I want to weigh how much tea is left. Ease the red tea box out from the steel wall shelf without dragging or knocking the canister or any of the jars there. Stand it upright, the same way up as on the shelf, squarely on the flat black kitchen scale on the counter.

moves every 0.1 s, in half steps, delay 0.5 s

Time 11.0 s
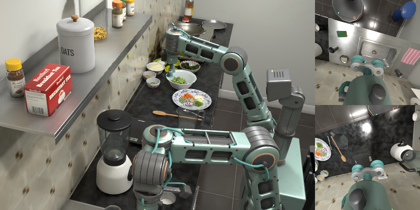C532 R527697627501600500475501403040e585653581 L503684405500600500474500403040e571643432

hold
L494492501501494504500
L486478503502486510500
L475460506504476517500
L461442508508466525500
L451428512514456532500e491504482
L448420515519450535500e498504474
L448414517523448536500e501504471
L449414521525448537500e499504469
L452416524530450538500e494506468
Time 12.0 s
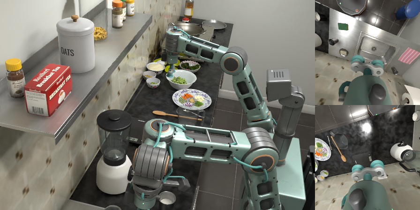C532 R527697627501600500475501403040e585653581 L499678406490600502487500401040e570643431

L455418525534452537500e495508470
L458422529538454536500e497508470
L463422534541458535500e500506467
L471424540545460534500e503508460
L478428544550462535500e505512452
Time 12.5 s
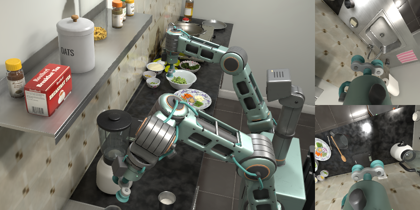C532 R527697627501600501475501403040e585653581 L485656411457590508529522407040e568645426

L488436550551468533500e503518437
L496440559553472532500e503524427
L503442565556474534500e505526427
L509442570558478535500e499526436
L504446569559482533500e488528451
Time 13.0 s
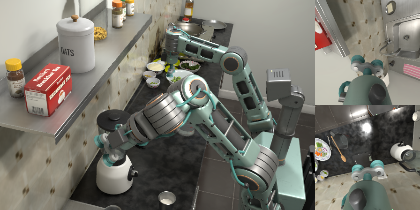C532 R526697627501600500475501403040e585653581 L476636420428567515548564440040e567646419

L493452563563486532500
L475464549560492529500
L459478533551496525500e454534478
L455488517540498519500e447536486
L461494508530498513500e453532491
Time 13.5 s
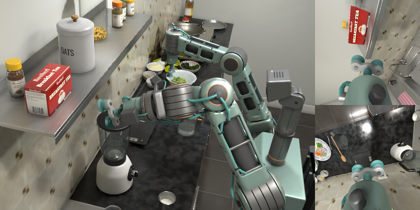C532 R527696626501600501475501403040e585654581 L476621436408534520533594491040e568652403

L476498504516498508500e470520495
hold
hold
hold
L498500500500500500460
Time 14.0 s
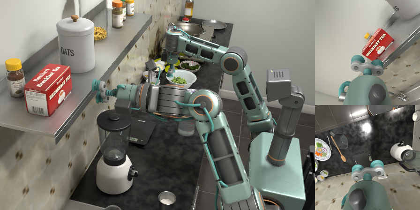C532 R526697627501600500475501403040e585653581 L468614446403504523512592537040e558660396

L486504510
L474508521500502500500
L462512532
L450512539
L441512537
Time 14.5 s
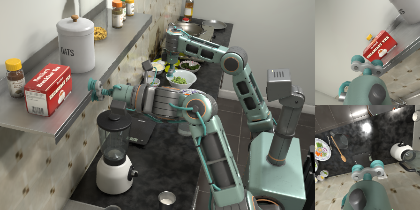C532 R527697627501600500475501403040e585653581 L466613447402500522509591541040e555662396

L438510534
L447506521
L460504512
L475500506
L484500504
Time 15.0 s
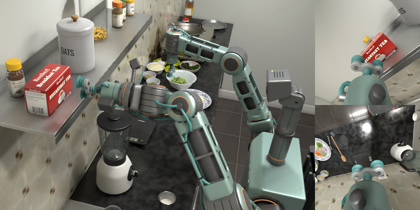C532 R527697627501600501475501403040e585653581 L457616454403500523510591541000e551662401

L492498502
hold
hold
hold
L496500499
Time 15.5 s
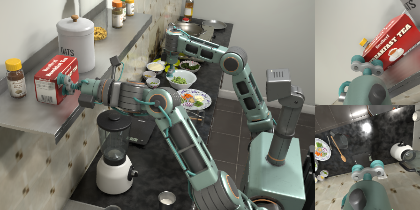C532 R526697627501600500475501403040e585653581 L445617458403500523510591541000e544662410

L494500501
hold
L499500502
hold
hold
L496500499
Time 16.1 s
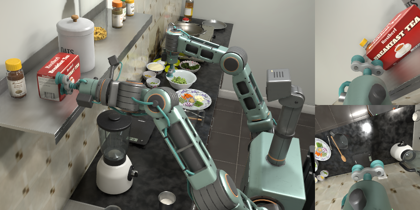C532 R527697627501600500475501403040e585653581 L444617458403500523510591541000e544662411

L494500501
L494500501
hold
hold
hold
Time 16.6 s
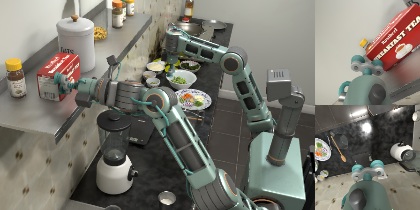C532 R527697627501600500475501403040e585653581 L443617459403500523510591541000e544662411

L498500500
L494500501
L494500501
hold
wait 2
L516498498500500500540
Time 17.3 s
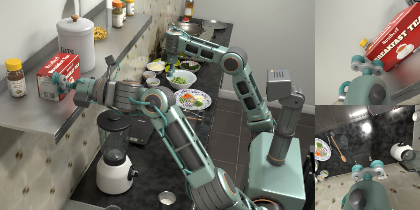C532 R527697627501600500475501403040e585653581 L442617459403500523510591541000e543662412

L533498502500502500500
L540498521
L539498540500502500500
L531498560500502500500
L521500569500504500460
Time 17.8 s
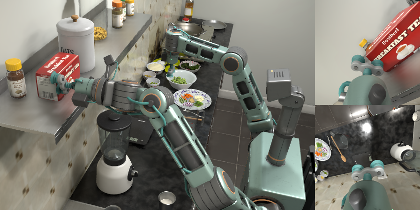C532 R527697627501600500475501403040e585653581 L442617459403500523510591541000e543662413

L504500561
L489500540
L480500521
L478500512
L479500505
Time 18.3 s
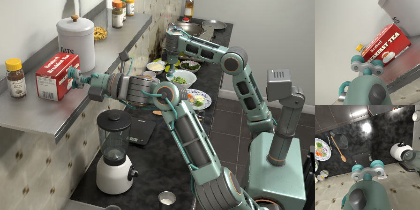C532 R527696626501600501475501403040e585653581 L451617468403500525510591541040e546660412

L483500506
hold
L498500500
hold
hold
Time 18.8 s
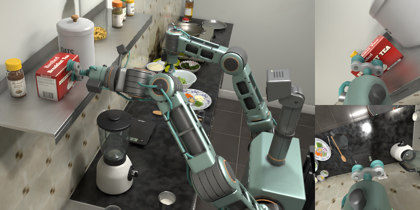C532 R526697626501600501475501403040e585653581 L448617477403500526511590541000e544659420

L507482494
L519468487
L542468479
L563480472
L577486469e527498440
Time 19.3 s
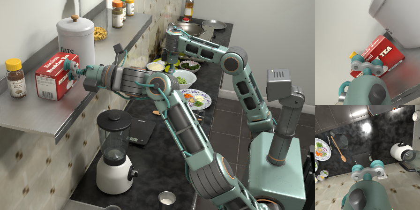C532 R527697627501600500475501403040e585653581 L446617477404501526512590541000e543659422

L584494471
L595498475
L611504481500502502500
L610522502500504502500
L597542528500506502500
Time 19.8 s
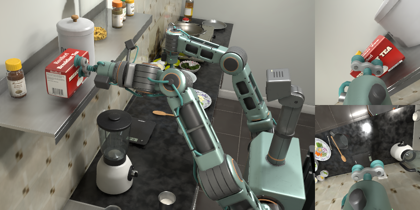C532 R527697627501600500475500403040e585653581 L456612473403501526512591541000e548656419

L574566558500510502500
L550584580500512502500
L537592594500514502500
L538594598500516502500e475506516
L540592595502514501500e474502527
